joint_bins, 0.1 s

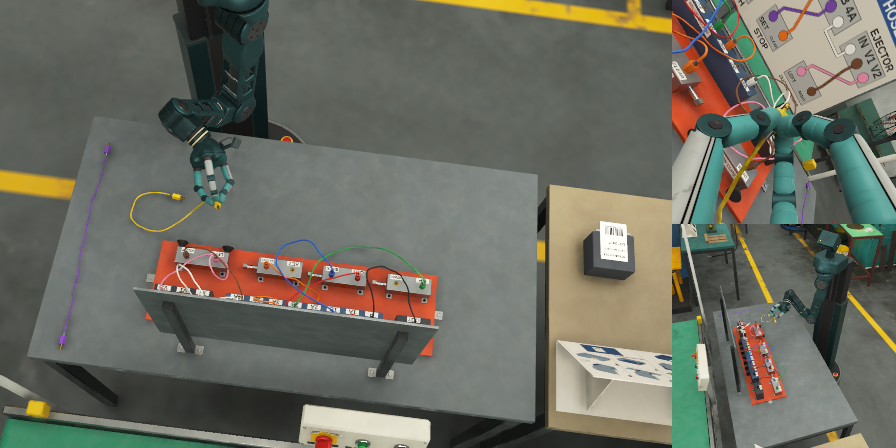R joints 69 2 136 78 -109 28, 403 -221 209, 97 -22 -11, -15 -88 46, 0, tips 0 -12 151, 0 0 145, -11 6 152. Torso joints 650. Base. Camera 1190 -378 1927, -32 22 -92, 43 90 6

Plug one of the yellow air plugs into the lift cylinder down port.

122 127 129 126 129 126 26 128 128 128 128 128 128 128 128 128 128 128 128 128
